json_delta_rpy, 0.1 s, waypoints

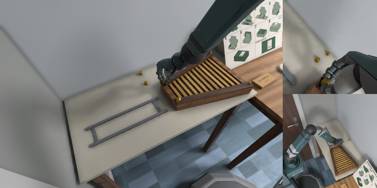R 626 61 71, 0 0 -100, 100 8 0, 9, tips 15 34 124, 24 59 126, 6 57 126. Base. Camera 222 357 594, 58 -25 -78, -49 -87 -9

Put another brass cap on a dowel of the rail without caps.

{"arm": {"position": {"x": 0.0, "y": -0.1, "z": 0.4}, "rotation": {"roll": -0.2, "pitch": 0.1, "yaw": 0.3}, "grip": 0.00, "thumb": {"thumb_x": -0.1, "thumb_y": 8.5, "thumb_z": -2.0}, "index": {"index_x": -0.4, "index_y": -4.3, "index_z": -1.7}, "middle": {"middle_x": -0.1, "middle_y": -4.5, "middle_z": -1.9}}, "base": {"forward": -0.2, "left": 0.0, "turn_left": -0.1}}
